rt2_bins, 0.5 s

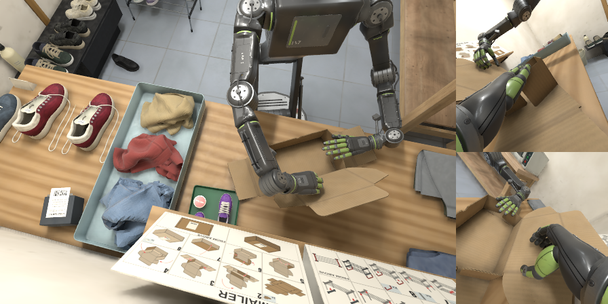R 609 -66 175, 0 19 -98, -14 97 19, 59, tips 15 10 124, 21 84 125, 4 84 125, -13 85 122, -25 87 109. L 427 144 18, -2 -57 -82, -13 82 -56, 28, tips 51 -105 75, 26 -144 97, 4 -153 102, -18 -145 97, -42 -125 82. Base. Camera 803 -332 1078, -34 1 -94, 6 100 -1

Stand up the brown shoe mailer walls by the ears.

0 85 70 129 128 131 132 99 128 128 128 128 128 128 128 128 128 128 128 128 126 128 128 128 127 128 128 128 128 177 127 128 127 128 128 128 128 128 128 128 128 128 130 129 129 128 128 128
